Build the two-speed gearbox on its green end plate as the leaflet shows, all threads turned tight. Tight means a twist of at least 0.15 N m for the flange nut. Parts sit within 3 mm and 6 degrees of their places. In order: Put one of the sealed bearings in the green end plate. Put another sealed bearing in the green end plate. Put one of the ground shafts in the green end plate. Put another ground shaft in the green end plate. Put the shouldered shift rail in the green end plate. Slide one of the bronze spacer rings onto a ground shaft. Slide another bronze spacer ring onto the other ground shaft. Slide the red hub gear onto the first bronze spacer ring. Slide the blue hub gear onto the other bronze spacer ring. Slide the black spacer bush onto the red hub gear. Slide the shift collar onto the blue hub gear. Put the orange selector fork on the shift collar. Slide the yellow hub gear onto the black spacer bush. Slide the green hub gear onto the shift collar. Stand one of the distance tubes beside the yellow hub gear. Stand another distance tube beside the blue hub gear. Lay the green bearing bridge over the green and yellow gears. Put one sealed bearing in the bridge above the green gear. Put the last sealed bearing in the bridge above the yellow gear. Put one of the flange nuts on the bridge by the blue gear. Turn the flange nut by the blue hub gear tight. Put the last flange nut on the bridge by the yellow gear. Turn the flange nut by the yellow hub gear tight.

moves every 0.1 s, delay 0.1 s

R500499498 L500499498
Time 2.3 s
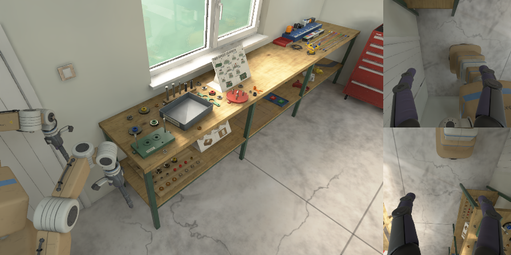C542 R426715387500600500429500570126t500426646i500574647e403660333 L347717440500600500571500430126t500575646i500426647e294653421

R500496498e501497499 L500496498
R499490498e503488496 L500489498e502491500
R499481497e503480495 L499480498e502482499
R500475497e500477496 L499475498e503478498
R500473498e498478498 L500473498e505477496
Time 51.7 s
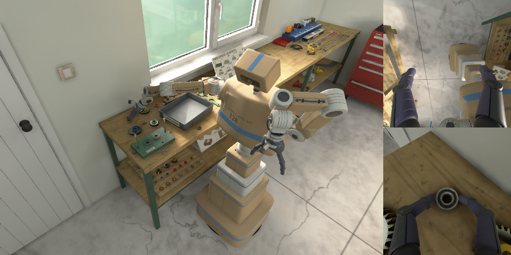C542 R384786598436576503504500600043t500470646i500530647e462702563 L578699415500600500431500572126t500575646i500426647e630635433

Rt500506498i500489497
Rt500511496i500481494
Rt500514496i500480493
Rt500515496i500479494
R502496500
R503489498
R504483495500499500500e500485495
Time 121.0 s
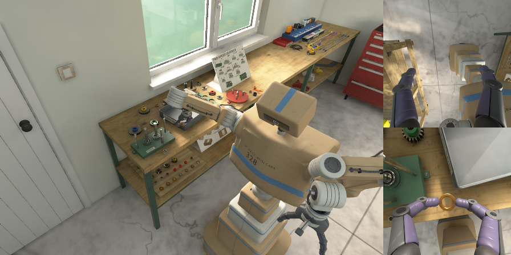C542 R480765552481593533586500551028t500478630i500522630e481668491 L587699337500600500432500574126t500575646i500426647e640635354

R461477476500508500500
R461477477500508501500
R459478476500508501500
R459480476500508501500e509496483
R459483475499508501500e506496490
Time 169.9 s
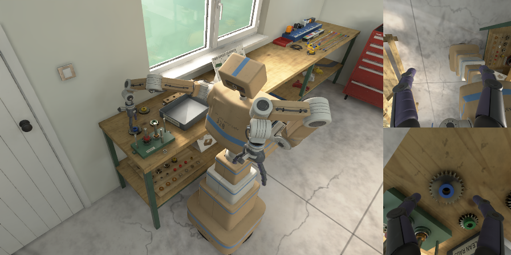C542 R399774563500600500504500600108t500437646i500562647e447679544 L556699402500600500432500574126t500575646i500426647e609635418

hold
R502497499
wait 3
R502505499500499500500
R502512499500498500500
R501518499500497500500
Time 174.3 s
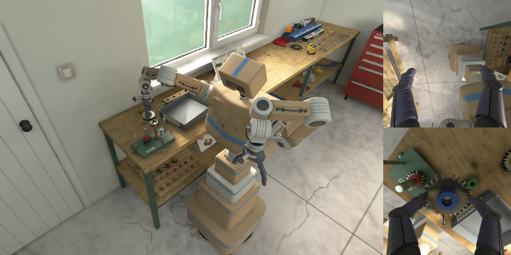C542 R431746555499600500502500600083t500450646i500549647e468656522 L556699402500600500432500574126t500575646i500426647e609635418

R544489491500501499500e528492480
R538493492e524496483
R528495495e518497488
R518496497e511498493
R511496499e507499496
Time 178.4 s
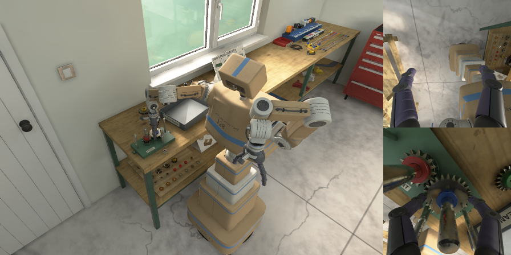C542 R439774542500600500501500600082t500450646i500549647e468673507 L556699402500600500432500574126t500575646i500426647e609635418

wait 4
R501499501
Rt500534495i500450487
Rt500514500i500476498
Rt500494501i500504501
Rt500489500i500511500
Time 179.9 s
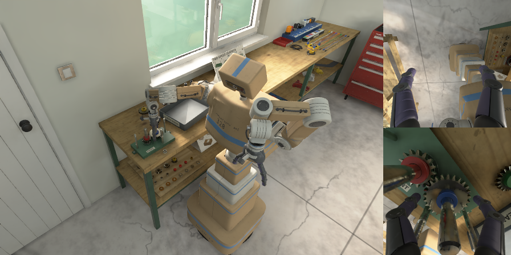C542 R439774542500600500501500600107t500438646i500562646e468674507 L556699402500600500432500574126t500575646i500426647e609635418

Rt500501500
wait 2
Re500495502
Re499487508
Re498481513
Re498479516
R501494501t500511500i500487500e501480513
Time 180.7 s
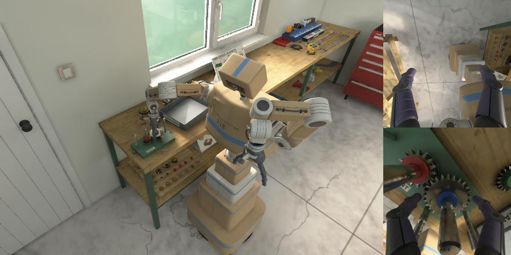C542 R439774542500600500501500600105t500439646i500561646e468669510 L556699402500600500432500574126t500575646i500426647e609635418

R501485501e506483506
R501472500t500510500i500487500e513480503
R501460500t500505500i500487500e520475502
R501454500t500504500i500487500e524473504
R501454501t500504500i500487500e525473505
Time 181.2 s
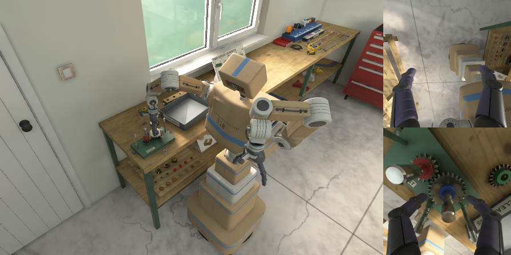C542 R439763542500600500501500600079t500451646i500546646e473657515 L556699402500600500432500574126t500575646i500426647e609635418

R501462501501502501500t500507500i500489500e522480504
R499472501501504503500t500508500i500495500
R498483501501508505500t500509500i500496500
R497488501501512508500t500504500i500499500
R497491501501513510500t500508499i500485497
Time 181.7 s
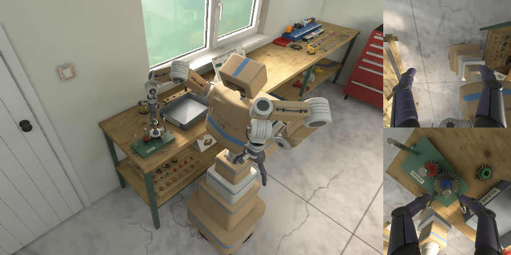C542 R439746542495600502508499600056t500460646i500533646e485647516 L556699402500600500432500574126t500575646i500426647e609635418

R497492501501512509500t500504500i500499500e515497493
R498493501501510507500t500505500e512496497
R499495501500507505500
R499496501500504504500
hold
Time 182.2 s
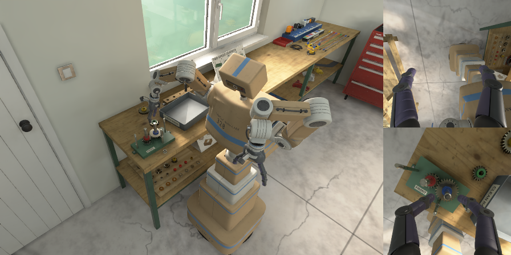C542 R436742542481598506528500596046t500468646i500530646e492645513 L556699402500600500432500574126t500575646i500426647e609635418

hold
hold
B498500500
B493501500
B488502500
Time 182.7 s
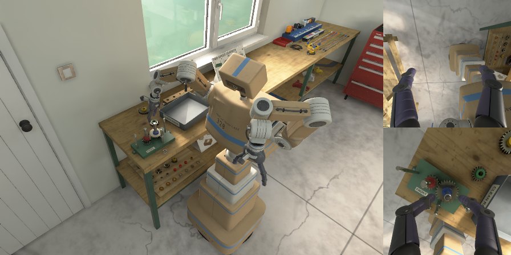C542 R436742542480598506529500596046t500468646i500531646e493645513 L556699402500600500432500574126t500575646i500426647e609635419

B483503500
B478503500
B473504500
B469505500
B464505500
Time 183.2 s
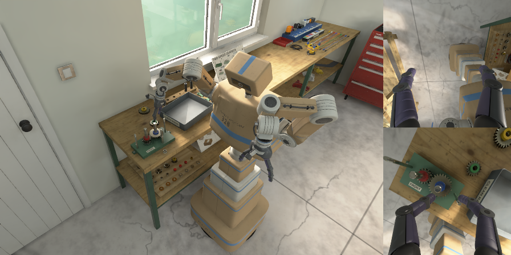C542 R445742548480598506529500596046t500468646i500531646e502645519 L565699408500600500432500574126t500575646i500426647e618635424

B459506500
B456506500
B451507500
B448508500
B445508500
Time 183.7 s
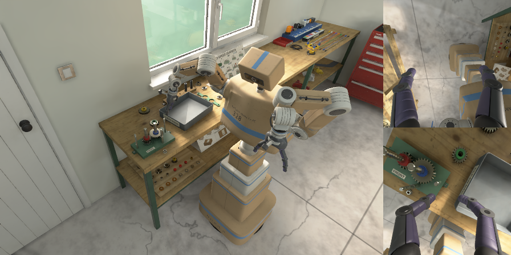C542 R464742561480598506529500596046t500468646i500531646e521645532 L584699421500600500432500574126t500575646i500426647e637635437

B441508500
B438509500
B436510500
B435510500
B432510500
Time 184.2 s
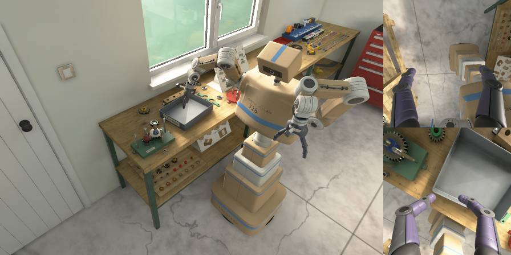C542 R491742580480598506529500596046t500468646i500531646e548645550 L612699440500600500432500574126t500575646i500426647e664635456

B429510500
B429510500
B426511501
B427511501
B427511500
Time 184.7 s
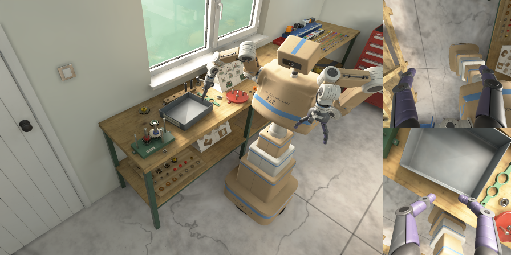C542 R523742602480598506529500596046t500468646i500531646e580645573 L644699462500600500432500573126t500575646i500426647e697635478

B426511500
B427511500
B426511500
B430510500
B430510500
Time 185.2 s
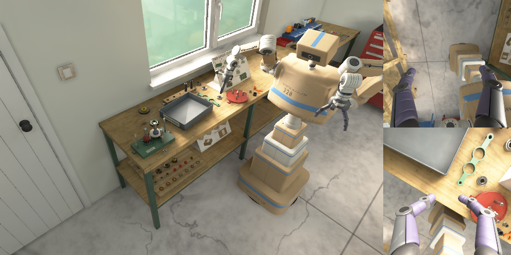C542 R557742625479598506529500596046t500468646i500531646e614645595 L678699485500600500432500573126t500575646i500426647e730635501

B432510500
B434510500
B437509500
B438509500
B441509500
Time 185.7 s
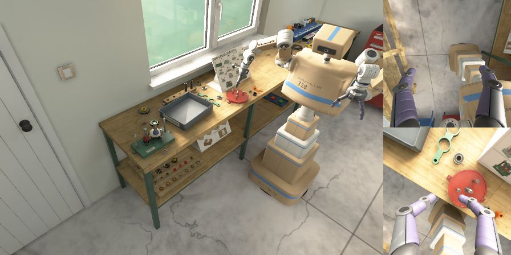C542 R588742646479598506529500596046t500468646i500531646e644645616 L708699506500600500432500573126t500575646i500426647e761635522

B446508500
B448508500
B453507500
B455506500
B459506500
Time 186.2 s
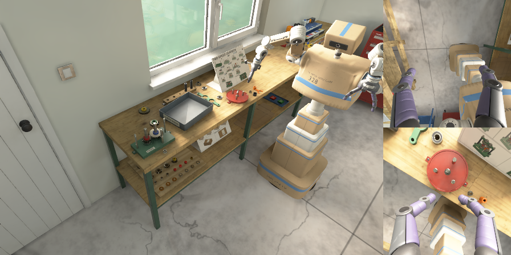C542 R613742662480598506529500596046t500468646i500531646e669645633 L733699522500600500432500573126t500575646i500426647e785635539

B464506500
B469505500
B474503500
B477503500
B483503500
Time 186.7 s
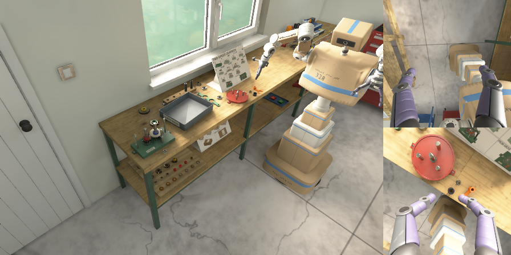C542 R628742673480598506529500596046t500468646i500531646e685645644 L749699533500600500432500573126t500575646i500426647e801635550

B488502500
B493501500
hold
hold
hold
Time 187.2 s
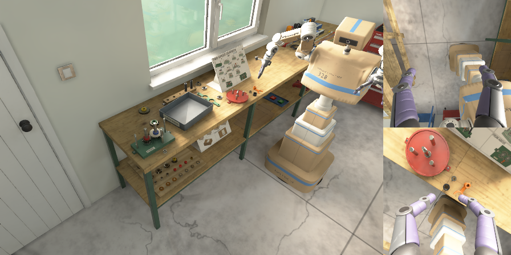C542 R633742677480598506529500596046t500468646i500531646e690645648 L754699537500600500432500573126t500575646i500426647e806635553

hold
R502506501
R501515501
R500526501
R500535500
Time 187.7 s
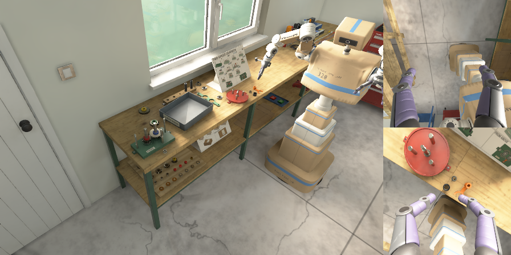C542 R633745677480598506529500596046t500468646i500531646e688647647 L754699537500600500432500573126t500575646i500426647e806635553

R500541500
R501543500e473527494
R501537500
R501530501
R501519501
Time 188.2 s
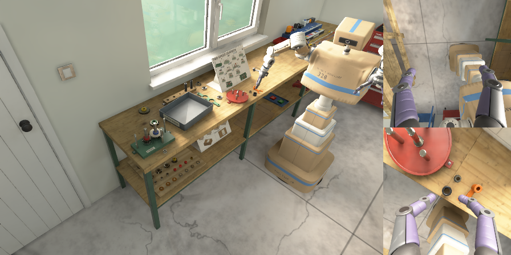C542 R633767676480598506529500596046t500468646i500531646e674660643 L753699537500600500432500573126t500575646i500426647e807635553

R500512500
R500506500
R501503501
hold
hold
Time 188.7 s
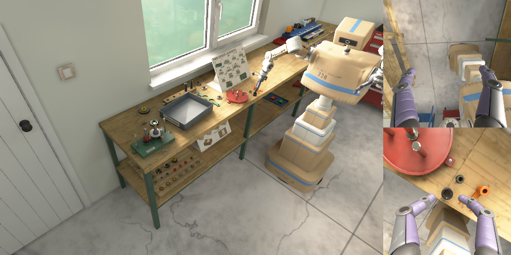C542 R633774676480598506529500596046t500468646i500531646e670665642 L754699537500600500432500573126t500575646i500426647e807635553

hold
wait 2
R501505500
R501512500500499499500
R501518501
R501520501
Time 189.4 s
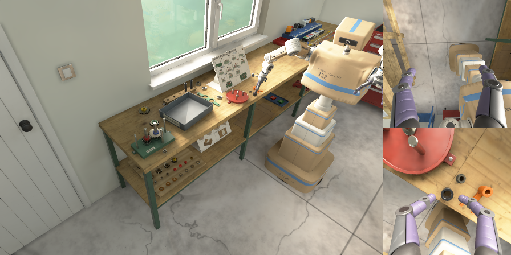C542 R633778676480598506528500596046t500468646i500531646e669668642 L754699537500600500432500573126t500575646i500426647e806635553

R501516501
R501510501
R501506501
R501503500
hold
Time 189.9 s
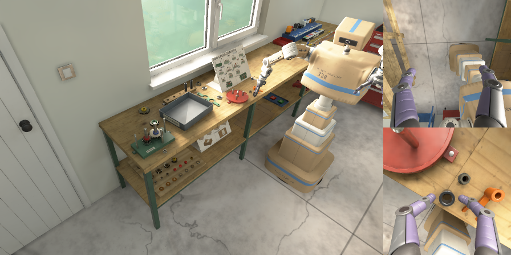C542 R633785676481598506529500596046t500468646i500531646e666675641 L754699537500600500432500573126t500575646i500426647e807635553

hold
R501499501
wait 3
Rt500511500i500489500
hold
Rt500511500i500489500
Rt500502499i500496499
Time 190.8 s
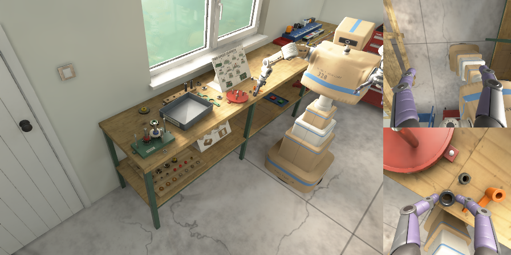C542 R633785676480598506528500596030t500477646i500523646e666675641 L753699537500600500432500573126t500575646i500426647e806635553

Rt500506498i500490497
Rt500511495i500483493
Rt500512496i500482494
Rt500513496i500482494
hold
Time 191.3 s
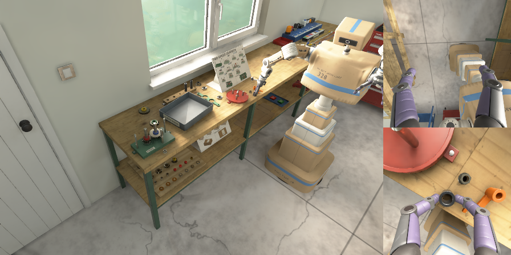C542 R633785676480598506528500596026t500478645i500521646e666675641 L753699537500600500432500573126t500575646i500426647e806635553

hold
Ri500481493
R500494500
R499485498e505485503
R495475493e511479501
R489467485e518478497
R482461477e521477497
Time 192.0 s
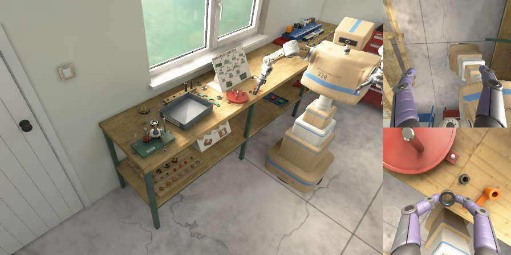C542 R632780675480598506528500596026t500478645i500521646e668670641 L753699537500600500432500573126t500575646i500426647e807635553

R479459473500501500500e520478500
R477457470e518480501
R476457470e514483503
R477458471e508486506
R477458471e504488508
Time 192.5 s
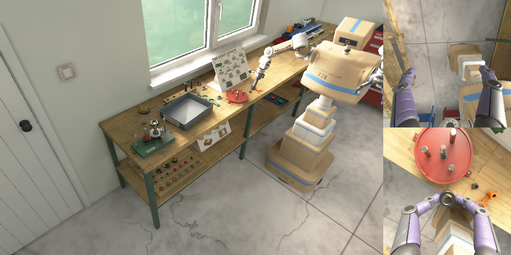C542 R620758660480598506529500596026t500478645i500521646e679658641 L754699537500600500432500573126t500575646i500426647e806635553

R478459472e499490510
R482465476e495493511
R485472482499501501500
R490481488
R495489493
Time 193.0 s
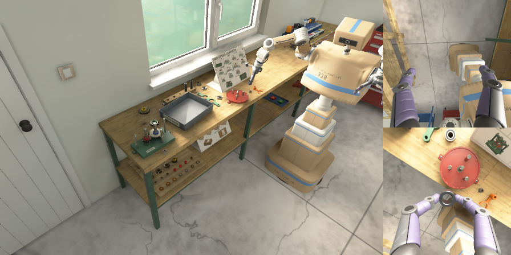C542 R610740646480598506530500596026t500478645i500521646e679653646 L753699537500600500432500573126t500575646i500426647e807635553

R499495498
hold
hold
hold
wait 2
B502500500
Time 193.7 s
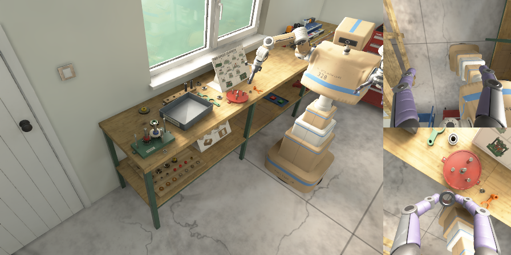C542 R607736644480598506530500595026t500478645i500521646e678652647 L753699537500600500432500573126t500575646i500426647e807635553

B505499500
B508498500
B510498500
B512498500
B515498500
